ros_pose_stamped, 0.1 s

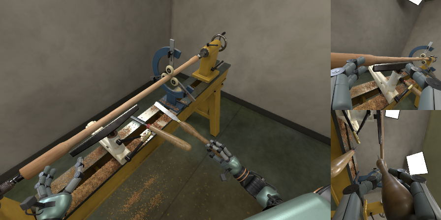R 412 -315 1066, 85 48 24, -22 -8 97, 12, tips 0 -15 143, 12 13 145, -12 16 145. L 424 221 1180, 100 -10 -1, -9 -96 27, 89, tips 0 54 146, 12 -53 147, -12 -53 147. Base. Head -17 46. Camera 128 -25 1659, 67 -20 -72, -29 -96 0
right_pose: {position: {x: 0.4117, y: -0.3149, z: 1.0660}, orientation: {x: 0.303, y: 0.539, z: 0.671, w: 0.409}}
right_gripper: {position: 0.0125}
right_thumb: {thumb_x: 0.0000, thumb_y: -0.0152, thumb_z: 0.1433}
right_index: {index_x: 0.0115, index_y: 0.0131, index_z: 0.1450}
right_middle: {middle_x: -0.0115, middle_y: 0.0156, middle_z: 0.1452}
left_pose: {position: {x: 0.4236, y: 0.2210, z: 1.1802}, orientation: {x: 0.709, y: 0.062, z: 0.690, w: 0.130}}
left_gripper: {position: 0.0894}
left_thumb: {thumb_x: 0.0000, thumb_y: 0.0536, thumb_z: 0.1457}
left_index: {index_x: 0.0115, index_y: -0.0530, index_z: 0.1467}
left_middle: {middle_x: -0.0115, middle_y: -0.0528, middle_z: 0.1465}
base: {forward: 0.0000, left: 0.0000, turn_left: 0.000}
head: {pan: -0.299, tilt: 0.801}

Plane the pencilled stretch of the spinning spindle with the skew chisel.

right_pose: {position: {x: 0.4201, y: -0.3162, z: 1.0634}, orientation: {x: 0.301, y: 0.535, z: 0.674, w: 0.412}}
right_gripper: {position: 0.0003}
right_thumb: {thumb_x: 0.0000, thumb_y: 0.0040, thumb_z: 0.1344}
right_index: {index_x: 0.0115, index_y: -0.0009, index_z: 0.1388}
right_middle: {middle_x: -0.0115, middle_y: -0.0042, middle_z: 0.1354}
left_pose: {position: {x: 0.4093, y: 0.2347, z: 1.1751}, orientation: {x: 0.699, y: 0.097, z: 0.699, w: 0.118}}
left_gripper: {position: 0.0897}
left_thumb: {thumb_x: 0.0000, thumb_y: 0.0539, thumb_z: 0.1457}
left_index: {index_x: 0.0115, index_y: -0.0529, index_z: 0.1468}
left_middle: {middle_x: -0.0115, middle_y: -0.0537, middle_z: 0.1465}
